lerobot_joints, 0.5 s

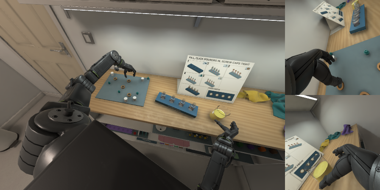R joints -3 -3 8 97 -25 -17 104, 574 -258 920, 89 38 -26, 40 -92 0, 81, tips 13 -10 103, 18 89 104, 3 90 105, -11 90 102, -24 88 86. L joints 42 53 -29 59 87 -69 -54, 572 449 962, 0 0 -100, -77 64 -1, 50, tips 13 -8 105, 20 -71 105, 5 -71 105, -8 -34 56, -18 -33 50. Torso joints 810. Base. Head 32 52. Camera 116 42 1473, 52 33 -79, 53 -85 0
{"right_j1.pos": -2.5, "right_j2.pos": -2.7, "right_j3.pos": 7.6, "right_j4.pos": 97.1, "right_j5.pos": -24.5, "right_j6.pos": -17.5, "right_j7.pos": 103.7, "right_grip.pos": 100, "right_thumb_x.pos": 12.5, "right_thumb_y.pos": -10.5, "right_thumb_z.pos": 103.2, "right_index_x.pos": 17.7, "right_index_y.pos": 89.1, "right_index_z.pos": 104.2, "right_middle_x.pos": 3.3, "right_middle_y.pos": 89.7, "right_middle_z.pos": 105.3, "right_ring_x.pos": -10.5, "right_ring_y.pos": 90.0, "right_ring_z.pos": 102.2, "right_little_x.pos": -23.7, "right_little_y.pos": 87.9, "right_little_z.pos": 85.7, "left_j1.pos": 42.3, "left_j2.pos": 53.4, "left_j3.pos": -28.6, "left_j4.pos": 59.5, "left_j5.pos": 87.1, "left_j6.pos": -68.6, "left_j7.pos": -54.5, "left_grip.pos": 63, "left_thumb_x.pos": 12.8, "left_thumb_y.pos": -7.5, "left_thumb_z.pos": 104.8, "left_index_x.pos": 20.1, "left_index_y.pos": -70.5, "left_index_z.pos": 105.3, "left_middle_x.pos": 4.8, "left_middle_y.pos": -70.7, "left_middle_z.pos": 105.3, "left_ring_x.pos": -8.3, "left_ring_y.pos": -33.6, "left_ring_z.pos": 55.6, "left_little_x.pos": -18.0, "left_little_y.pos": -33.1, "left_little_z.pos": 50.0, "t1.pos": 809.5, "forward.pos": 0.0, "left.pos": 0.0, "turn_left.pos": 0.0, "pan.pos": 32.2, "tilt.pos": 51.7}

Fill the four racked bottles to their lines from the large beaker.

{"right_j1.pos": 8.9, "right_j2.pos": -6.3, "right_j3.pos": 8.1, "right_j4.pos": 81.0, "right_j5.pos": -41.7, "right_j6.pos": -13.4, "right_j7.pos": 116.3, "right_grip.pos": 100, "right_thumb_x.pos": 12.5, "right_thumb_y.pos": -10.3, "right_thumb_z.pos": 103.3, "right_index_x.pos": 17.8, "right_index_y.pos": 89.0, "right_index_z.pos": 104.3, "right_middle_x.pos": 3.3, "right_middle_y.pos": 89.6, "right_middle_z.pos": 105.3, "right_ring_x.pos": -10.6, "right_ring_y.pos": 89.9, "right_ring_z.pos": 102.2, "right_little_x.pos": -23.7, "right_little_y.pos": 87.8, "right_little_z.pos": 85.8, "left_j1.pos": 42.1, "left_j2.pos": 53.6, "left_j3.pos": -28.5, "left_j4.pos": 59.8, "left_j5.pos": 87.2, "left_j6.pos": -68.6, "left_j7.pos": -54.3, "left_grip.pos": 63, "left_thumb_x.pos": 12.9, "left_thumb_y.pos": -7.6, "left_thumb_z.pos": 104.8, "left_index_x.pos": 20.1, "left_index_y.pos": -70.7, "left_index_z.pos": 105.3, "left_middle_x.pos": 4.7, "left_middle_y.pos": -70.9, "left_middle_z.pos": 105.4, "left_ring_x.pos": -8.3, "left_ring_y.pos": -33.6, "left_ring_z.pos": 55.6, "left_little_x.pos": -18.0, "left_little_y.pos": -33.1, "left_little_z.pos": 49.4, "t1.pos": 809.2, "forward.pos": -0.1, "left.pos": 0.0, "turn_left.pos": 0.0, "pan.pos": 32.2, "tilt.pos": 51.7}
